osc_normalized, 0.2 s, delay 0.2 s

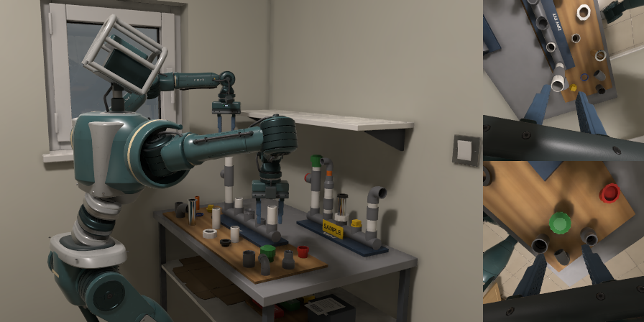R 400 -258 156, 0 1 -100, 78 -62 0, 54. L 559 181 382, 0 1 -100, -73 69 0, 39. Base. Camera -515 -1264 568, 61 77 -17, 78 -62 1

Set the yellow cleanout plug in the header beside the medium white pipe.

[0.000, 0.000, 0.000, 0.000, 0.000, 0.000, 0.01, 0.000, 0.000, 0.000, 0.000, 0.000, 0.000, 0.29, -0.017, -0.066, -0.016]
